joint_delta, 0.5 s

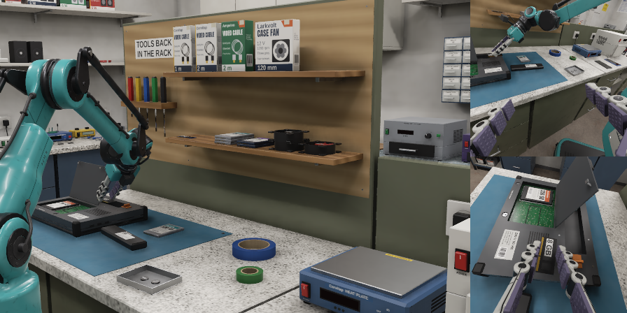R joints 13 43 121 41 65 116, 776 -193 100, 55 49 -68, 66 -75 0, 29. L joints 25 15 138 70 104 107, 442 111 200, 16 -93 -33, -89 -28 36, 116. Torso joints 93. Camera -830 -598 471, 99 1 -16, 1 -100 -1

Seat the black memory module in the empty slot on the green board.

R403579466490449548471
